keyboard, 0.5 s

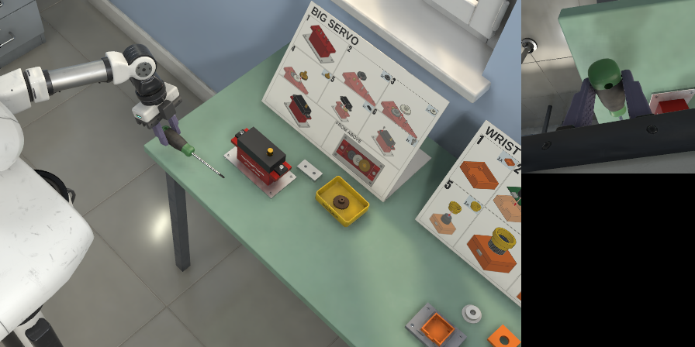R -150 1437 1031, 26 94 -21, 63 -1 77, 33. Camera 1494, 4 84 54, 100 -5 0

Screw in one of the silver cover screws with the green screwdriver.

> d12 r80 w10 i10 e11 l8 x32
